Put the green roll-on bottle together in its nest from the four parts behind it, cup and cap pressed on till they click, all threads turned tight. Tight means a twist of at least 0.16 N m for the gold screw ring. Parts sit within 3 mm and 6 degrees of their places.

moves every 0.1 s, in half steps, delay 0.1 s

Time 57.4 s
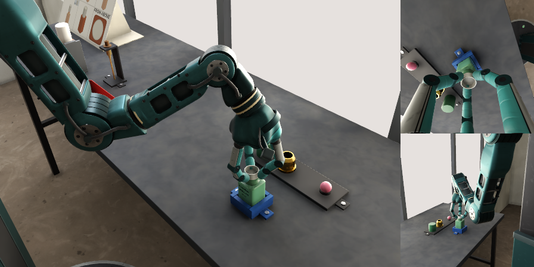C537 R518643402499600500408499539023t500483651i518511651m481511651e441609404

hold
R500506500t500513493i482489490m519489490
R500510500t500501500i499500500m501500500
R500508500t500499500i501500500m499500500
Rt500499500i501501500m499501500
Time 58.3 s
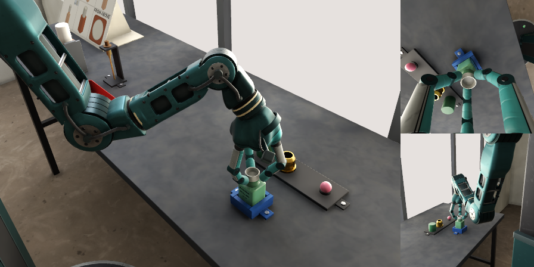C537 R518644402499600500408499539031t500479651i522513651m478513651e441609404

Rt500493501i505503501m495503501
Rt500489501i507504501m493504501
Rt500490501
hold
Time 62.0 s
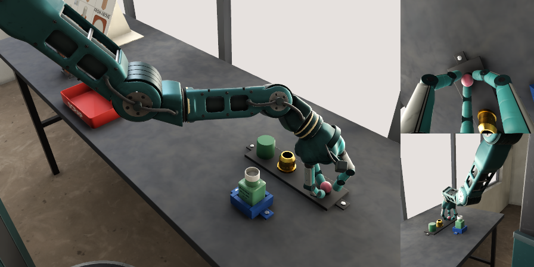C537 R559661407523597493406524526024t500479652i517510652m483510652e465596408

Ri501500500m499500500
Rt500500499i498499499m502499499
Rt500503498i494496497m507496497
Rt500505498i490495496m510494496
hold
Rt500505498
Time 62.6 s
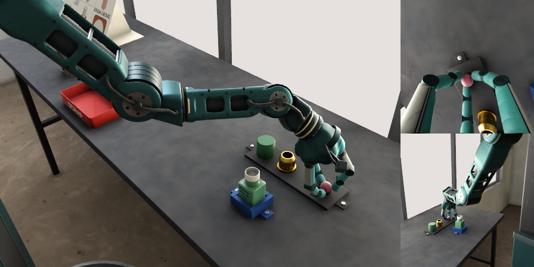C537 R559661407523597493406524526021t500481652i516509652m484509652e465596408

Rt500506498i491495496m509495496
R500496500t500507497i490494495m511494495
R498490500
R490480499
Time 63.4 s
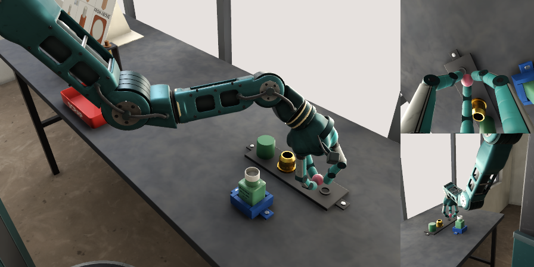C537 R549651406518598495406519529020t500481652i516509652m484509652e457601407

R413440490508508517500
R409442488506510520500
R407446489506510520500
R419454489505508516500
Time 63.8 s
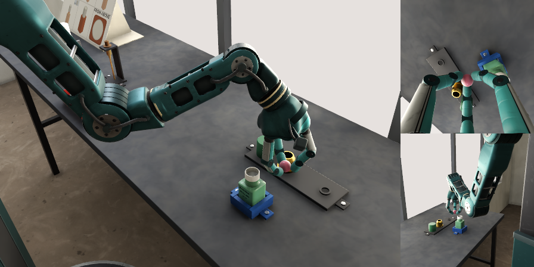C537 R529639404506600499407506536020t500481652i516509652m484509652e448606406

R433466492503506512500
R451478494501504510500
R467488495
R484494497
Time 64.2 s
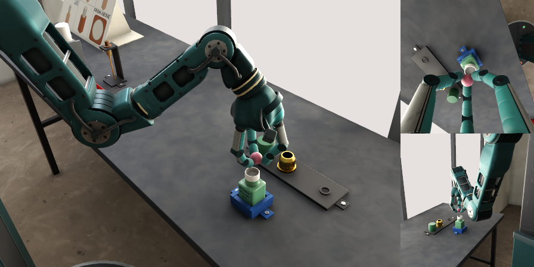C537 R518633402501600500408501539020t500481652i516509652m484509652e444608405

hold
hold
hold
hold
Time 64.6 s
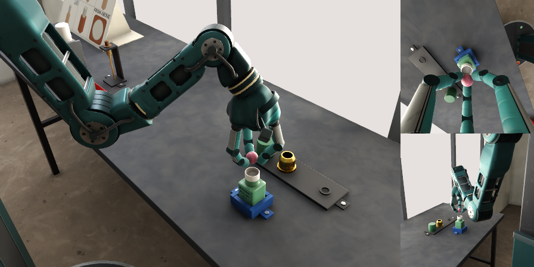C537 R517633402500600500408500539020t500481652i516509652m484509652e444608405

R502514498
R502526498
R500526498
R500520498
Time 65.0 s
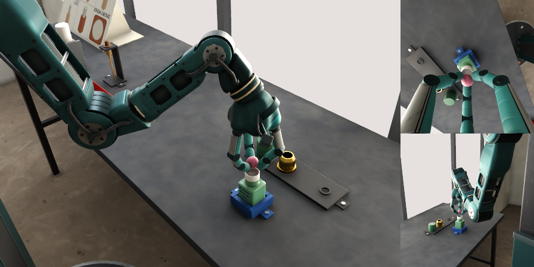C537 R518637402500600500408500539020t500481652i516509652m484509652e442608405

R500518498
R500512500
R500506500
hold
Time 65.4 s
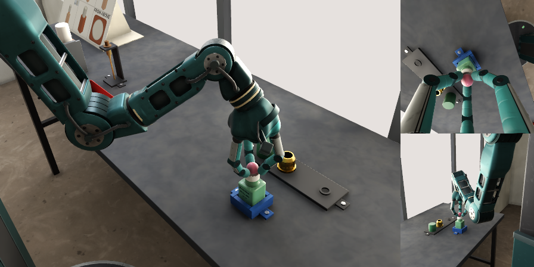C537 R518640402500600500408500539020t500481652i516509652m484509652e441609405

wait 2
R500502500t500504499i495497498m505497498
R500504500t500501500i499500500m501500500
Rt500499500i501500500m499500500
Rt500498500i501501500m499501500
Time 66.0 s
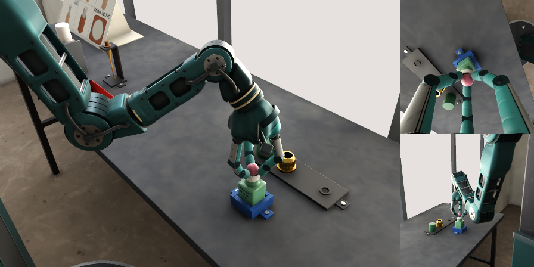C537 R518640402500600500408500539022t500481652i517510653m483510653e441609405

Rt500498499i502501499m498501499
Rt500497500i502501500m498501500
Rt500492500i508504500m491505500
R500498500t500486500i512507500m488507500
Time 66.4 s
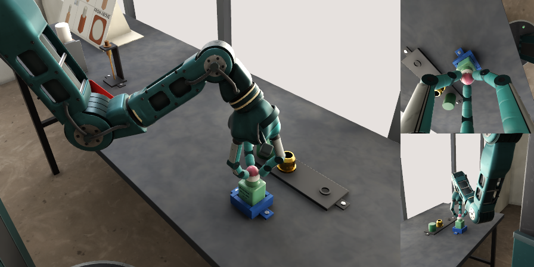C537 R518640402500600500408500539027t500478652i519511652m481511652e441609405

R500492500t500487500i512507500m488507500
R502482502
R507466507
R516456519i502501500m498501500
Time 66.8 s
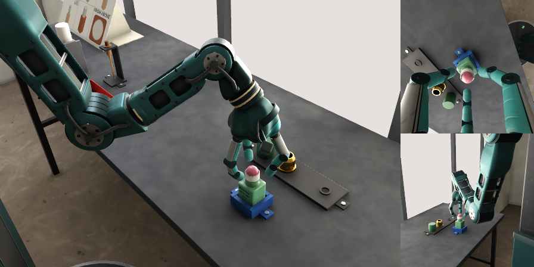C537 R518638402500600500408500539055t500464652i531518652m469518652e443608405

R534470539500502500500
R549494556500504500500
R556520563500504500500
R556536563500504500500
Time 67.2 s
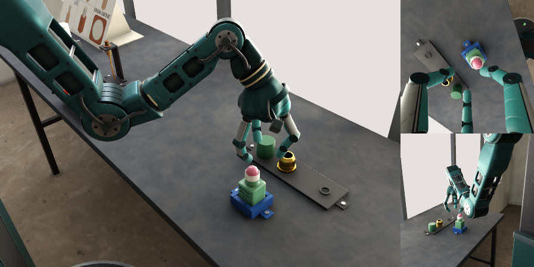C537 R526633411500600500409500541057t500463652i532519653m468519652e452604410

R552546559500504500500
R547552554500504500500
R538550545
R529540533
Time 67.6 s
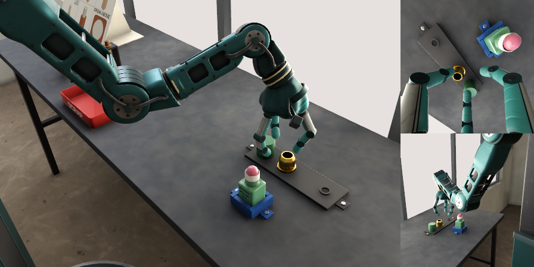C537 R537644424499600499410499543057t500463652i532519653m468519652e460598416

R520530522
R511522511
R504512504
hold
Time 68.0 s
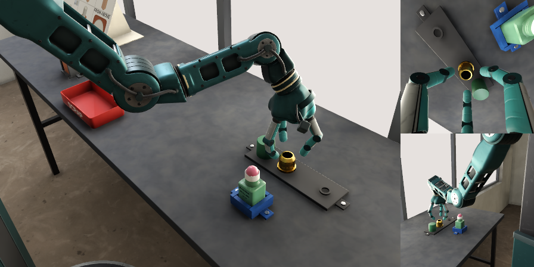C537 R540650428499600500410499543057t500463652i532519653m468519652e462596417

hold
hold
hold
R500514502t500504500i496497500m504498500
R502528502500502498500
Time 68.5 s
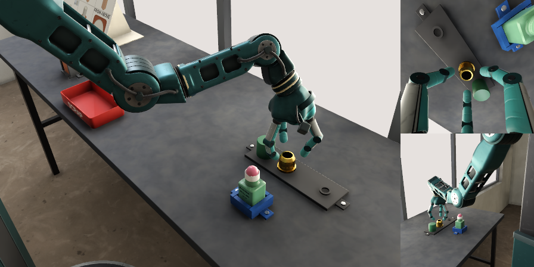C537 R541650428500600500410500543057t500463652i532519653m468519652e462596417

R502532502t500504500i496497500m504498500
R500530502t500504500i496497500m504498500
R500524502t500504500i496497500m504498500
R500516500t500504500i496497500m504498500
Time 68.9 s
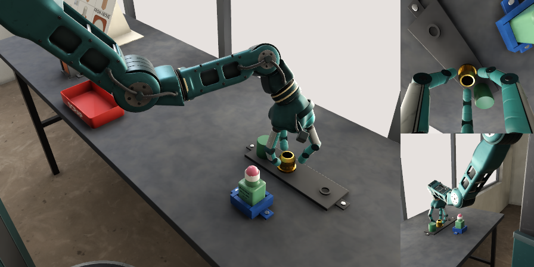C537 R541657429500600500410500544046t500469652i527515653m473516652e462596418

R500508500t500504500i496497500m504498500
R500504500t500504500i496497500m504498500
Rt500504500i496497500m504498500
Rt500501501i499500500m504498500
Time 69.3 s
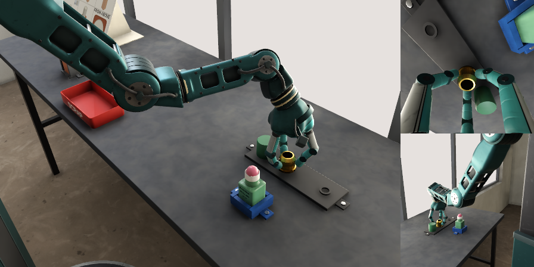C537 R541659429500600500410500544035t500474652i522513653m477513653e462596418

Ri498499499m501499499
Rt500504498i494496497m505497497
Ri493496497
R500494500m505497498e500494498
R500480500e500480500
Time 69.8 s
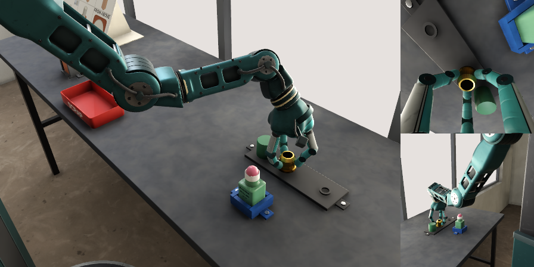C537 R541659429500600500410500544034t500474652i521512652m478513652e462596418

R500466500e502466500
R500456500e500460500
R500446500e500458498
R500448500e500458498
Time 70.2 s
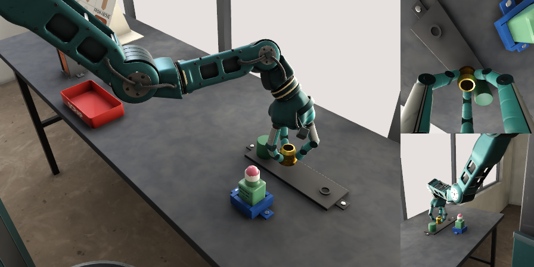C537 R541650429500600500410500544034t500474652i521512652m478513652e462588417

R500456500e500458500
R500460500e500458500
R500460500e500458500
R500460500e500458500
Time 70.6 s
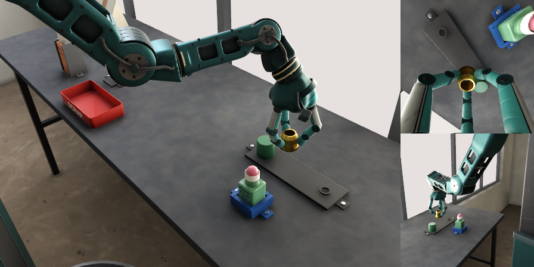C537 R541640429500600500410500544034t500474652i521512652m478513652e462579417

R500458500e500458500
R500458500e500458500
R500458500e500458500
R500460500e500458500
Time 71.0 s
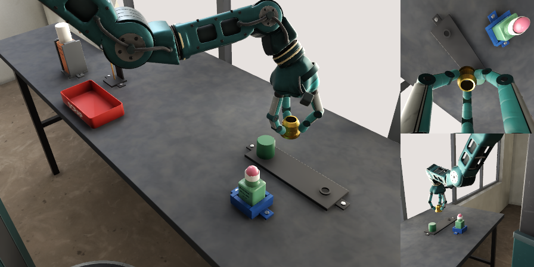C537 R541631429500600500410500544034t500474652i521512652m478513652e462569418

R500464500e500458500
R500474500e502460500
R500486500e500476500
hold
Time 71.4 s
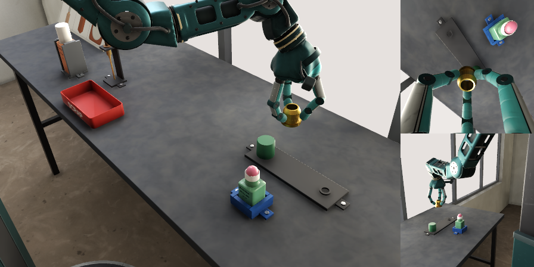C537 R541624429500600500410500544034t500474652i521512652m478513652e462562418

hold
hold
hold
R487490485t500506498i493495497m506496498
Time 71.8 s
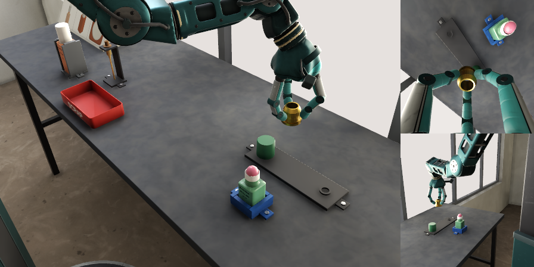C537 R541624429500600500410500544034t500474652i521512652m478513652e462562418

R471482469t500509497i488492495m511493496
R453492448t500511496i486491494m513492495
R440506433t500513495i484490492m515491493
R433520428t500514494i483489491m517490492
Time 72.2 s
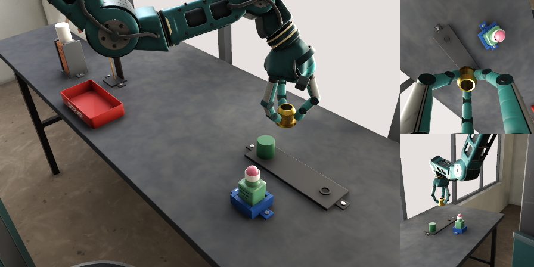C537 R534622420501600500410501544032t500475652i521512652m479512652e451569411

R435524430500498502500t500516493i481487489m518489490
R444524441t500513495i484489492m515490493
R458522454t500511496i487491494m512492495
R471518469500500500500i487491494m512492495
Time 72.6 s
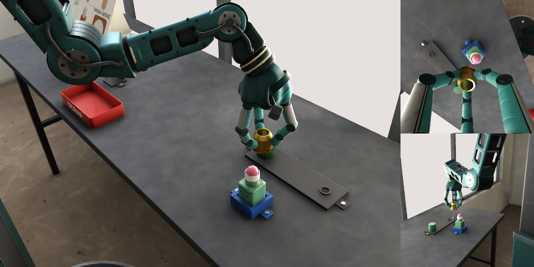C537 R521627406500600500410500543032t500475652i521512652m479512652e439575405

R482514482i487491494
R491508491i487491494m512492494
Ri487491494m512492494
Ri487491494m512492494
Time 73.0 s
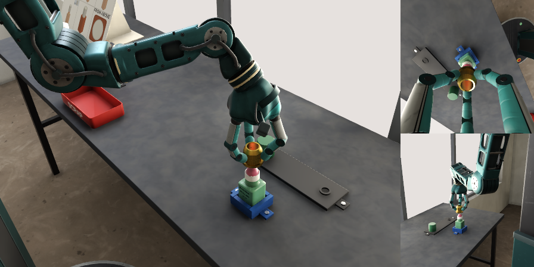C537 R517630402500600500410500543032t500475652i521512652m479512652e436576404

Ri487491493m512492494
Ri487490493m512492494
Ri487490493m512492494
Ri487490494m512492495
Ri487490494m512492495
Ri487490494m512492495
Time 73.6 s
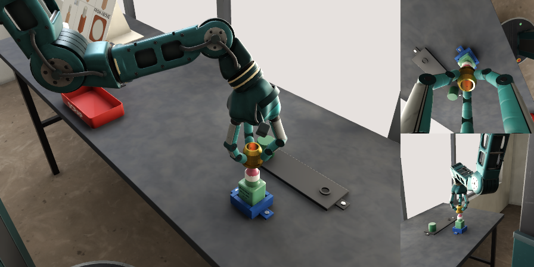C537 R517630402500600500410500543032t500475652i521512652m479512652e436576404

R500510500i487490494m512492494
R500520498i487490494m512491494
R500526498i487490494m512491494
R500526500i487490493m512492494
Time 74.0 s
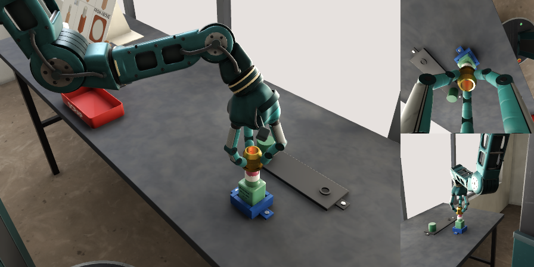C537 R517634402500600500410500543032t500475652i521512652m479512652e436576404

R500526500498500498500i487490493m512492494
R500526500i487490493m512492494
R500524500500500500500i487490493m512492494
R500522500i487490493m512491494
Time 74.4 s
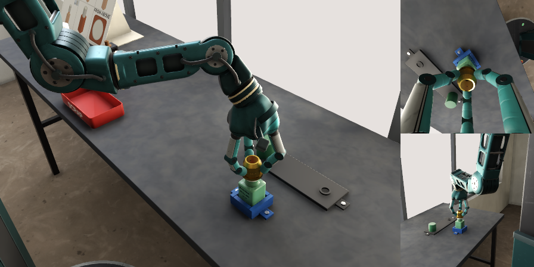C537 R517639402500600499410500543032t500475652i521512652m479512652e436576405

R500518500i487490493m512491494
R500514500i487490493m512491494
R500510500i488490493m512491494
R500506500500504500500i488490493m512491494
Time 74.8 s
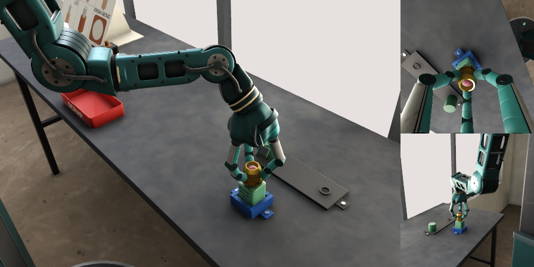C537 R517643402500600499410500543032t500475652i521512652m479512652e436576405

R500502500500522500500i488490494m512491494
R500502500500546500500i488490494m512491494
R500504500500572500500i488490494m512491494
R500504500500592500500t500512495i487489494m513491494
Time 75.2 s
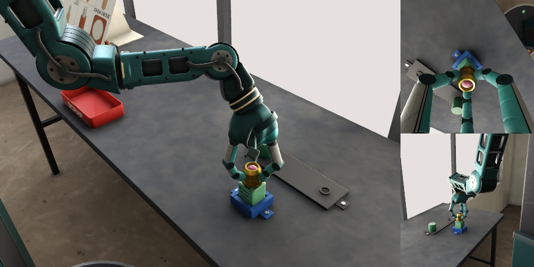C537 R517643402500600500429500570032t500475652i521512652m479512652e440575406

R500502500500602502500t500514494i485488492m515490492
R500504500498604502500t500515493i483487491m517488491
R502504500498604502500t500516493i482487490m518488490
R500502500500602502500i482486490m518488491
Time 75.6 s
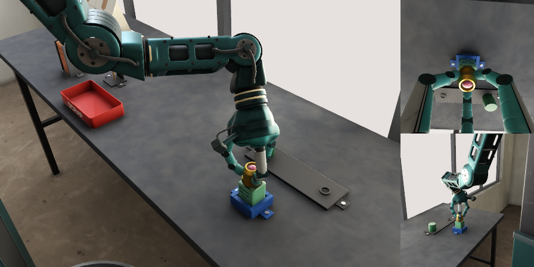C537 R517643402500600499497501600032t500475651i521512652m479512652e454568410

R500502500500602502500i482486490m517488491
R502502500500600502500i482486490m517488491
R500502500500582502500i482486490m517488491
R500502498500560502500i482486490m517488491
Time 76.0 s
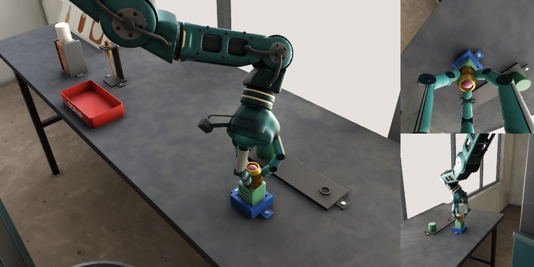C537 R518643402500600499563501578031t500475652i521512652m479512652e470557409

R500502498500534502500i482486490m517488491
Ri482486490m517488491
Ri482486490m517488491
R498502500502500500500i482486490m517488491
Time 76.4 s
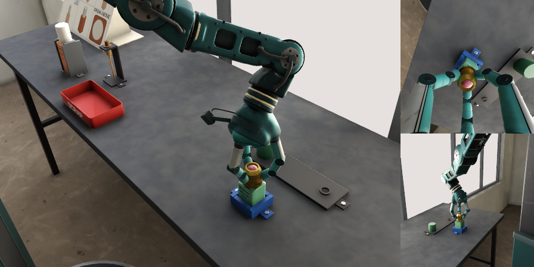C537 R518643402499600499574502568032t500475652i521512652m479512652e475552409

Ri482486490m517488491
Ri482486490m517488491
Ri482486490m517488491
Rt500509497i490492496m510493496
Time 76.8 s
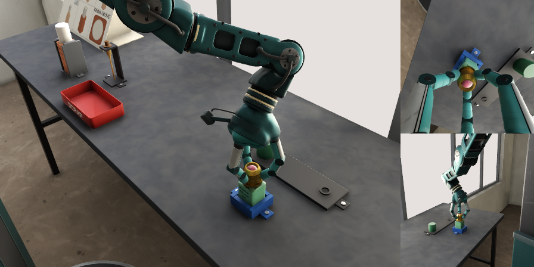C537 R518643402499600500574501567032t500475652i521512652m479512652e474553409

Rt500501500i499499500m501499500
R500502498t500499500i501500500m499500500
Rt500499500i501501500m499501500
R500502500t500498500i501501500m499501500
Rt500497500i502501500m498501500
Rt500496500i503502500m497502500
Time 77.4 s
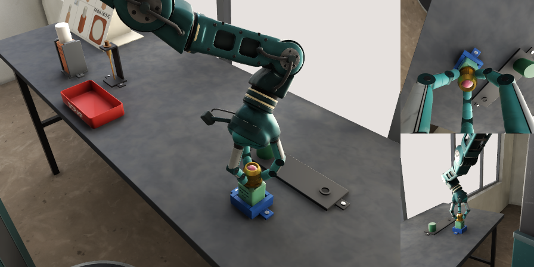C537 R517643402499600500574501567037t500473652i523513652m477513652e474553409

Rt500498499i502501499
Rt500499500i503502500
Rt500499500m498501500
R502500500502490498500
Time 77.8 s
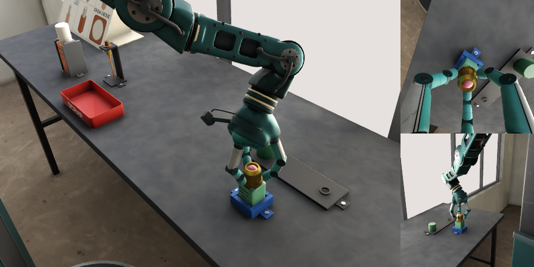C537 R517643402499600500574501568043t500470652i526515652m474515652e474553409

R502500500505468493500
R498500498509448491500t500499500
R496500496513428491500
R498500496517414492500
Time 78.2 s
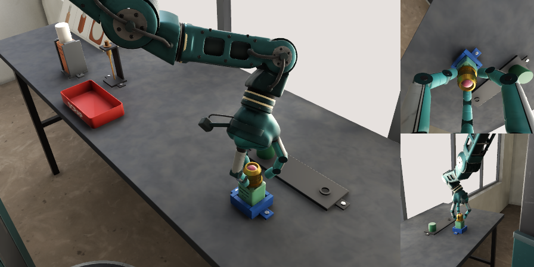C537 R518643402503600506551494586046t500469652i527516652m473516652e461564407

R500500496518408494500
R502500496516406499500
R502500498514406501500
R502500500510406501500
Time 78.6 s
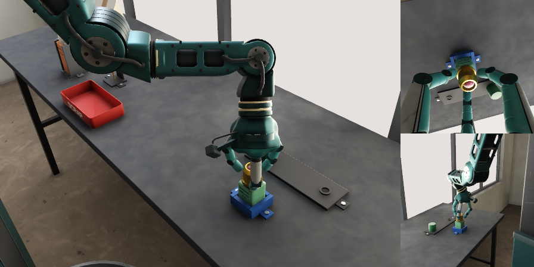C537 R518643402496598519485481597046t500469652i527516652m473516652e452569404

R502500502506406501500
R502500502502406500500
R502500502500406498500
R500500502500410498500
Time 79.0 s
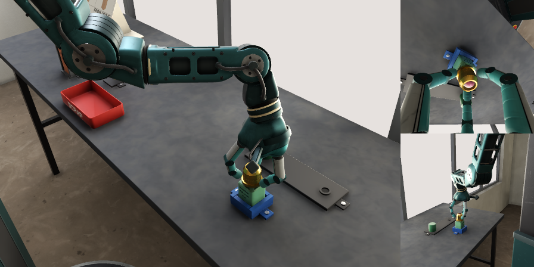C537 R518643402482597515425477563046t500469652i527516652m473516652e450571403

R500500502500424500500
R500500500500444500500
R500500500500468500500
hold
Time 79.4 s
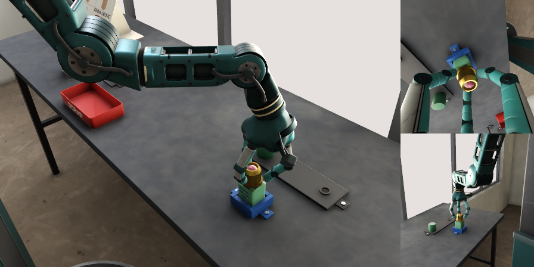C537 R518643402478597504404477518046t500469652i527516652m473516652e449571403

hold
hold
hold
R498500498500502500500t500504500i496498500m504498500
R498500498500506500500
